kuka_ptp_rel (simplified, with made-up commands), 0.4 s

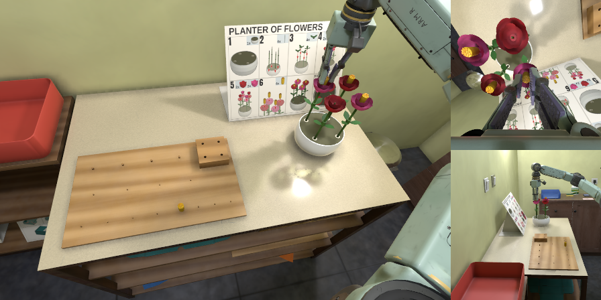R joints 42 109 -77 74 -76 107 -142, 798 -24 247, 1 0 -100, 3 100 0, 13. Torso joints 617. Base. Camera 229 197 629, 59 3 -81, 13 -99 6

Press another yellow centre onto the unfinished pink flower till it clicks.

PTP_REL {A1 0.13, A2 -0.40, A3 -0.25, A4 0.39, A5 -0.22, A6 -0.37, A7 0.10}
GRIP(0.5)
